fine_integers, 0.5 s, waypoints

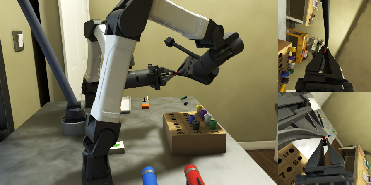R 368 -37 196, -6 88 -48, 50 44 75, 13. L 353 -12 188, 100 0 6, -6 13 99, 11. Camera 65 -876 340, 18 95 -24, 98 -19 -3
36777,-3670,19591,-5919,-23908,-13907,1257,35310,-1168,18764,10721,12153,11388,1103

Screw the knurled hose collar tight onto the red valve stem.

36738,-3595,19613,-5970,-23865,-13870,2955,35308,-1165,18784,10784,12118,11454,792
